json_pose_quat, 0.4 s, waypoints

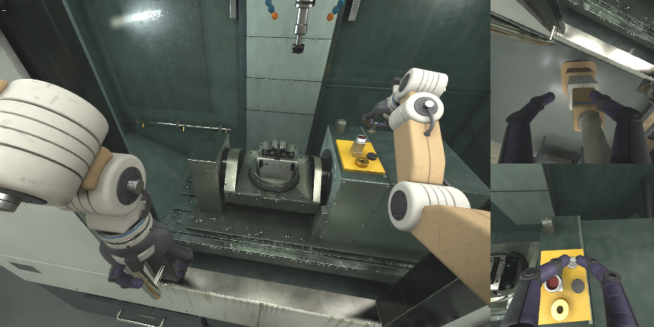R 583 -592 1275, 57 -32 -76, -50 -87 0, 7, tips 0 -11 145, 0 12 146. L 293 81 1232, 0 0 -100, 0 -100 0, 55, tips 0 36 146, 0 -36 146. Base. Head -15 40. Camera 99 -25 1628, 74 -20 -64, -26 -97 0
{"right": {"position": [0.583, -0.592, 1.275], "rotation": [0.088, 0.906, -0.242, 0.336], "gripper": 0.007, "thumb": [0.000, -0.011, 0.145], "index": [0.000, 0.012, 0.146]}, "left": {"position": [0.293, 0.081, 1.232], "rotation": [0.000, 1.000, 0.000, 0.002], "gripper": 0.055, "thumb": [0.000, 0.036, 0.146], "index": [0.000, -0.036, 0.146]}, "base": [0.000, 0.000, 0.000], "head": [-0.262, 0.696]}

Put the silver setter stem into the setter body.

{"right": {"position": [0.545, -0.540, 1.283], "rotation": [0.086, 0.908, -0.242, 0.332], "gripper": 0.000, "thumb": [0.000, 0.003, 0.139], "index": [0.000, -0.011, 0.134]}, "left": {"position": [0.293, 0.080, 1.231], "rotation": [0.000, 1.000, 0.000, 0.000]}}
